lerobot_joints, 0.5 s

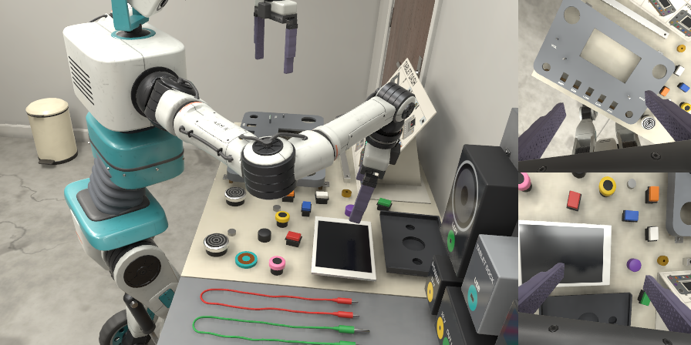R joints 62 88 -54 95 -78 95 -124, 386 -477 121, 3 22 -97, 74 65 17, 128. L joints 127 -2 -99 64 128 -97 65, 437 -53 306, 0 0 -100, 0 -100 0, 128. Torso joints 367. Base. Camera -304 -1086 720, 48 71 -52, 83 -55 2
{"right_j1.pos": 62.0, "right_j2.pos": 87.7, "right_j3.pos": -53.6, "right_j4.pos": 95.0, "right_j5.pos": -77.7, "right_j6.pos": 94.9, "right_j7.pos": -123.7, "right_grip.pos": 100, "left_j1.pos": 126.8, "left_j2.pos": -2.3, "left_j3.pos": -99.3, "left_j4.pos": 63.7, "left_j5.pos": 127.6, "left_j6.pos": -97.4, "left_j7.pos": 65.5, "left_grip.pos": 100, "t1.pos": 366.7, "forward.pos": 0.0, "left.pos": 0.0, "turn_left.pos": 0.0}

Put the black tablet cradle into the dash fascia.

{"right_j1.pos": 95.6, "right_j2.pos": 77.4, "right_j3.pos": -88.0, "right_j4.pos": 88.2, "right_j5.pos": -82.8, "right_j6.pos": 96.1, "right_j7.pos": -124.8, "right_grip.pos": 100, "left_j1.pos": 126.7, "left_j2.pos": -2.3, "left_j3.pos": -99.0, "left_j4.pos": 63.4, "left_j5.pos": 127.4, "left_j6.pos": -97.7, "left_j7.pos": 65.4, "left_grip.pos": 100, "t1.pos": 365.2, "forward.pos": 0.0, "left.pos": 0.0, "turn_left.pos": 0.0}
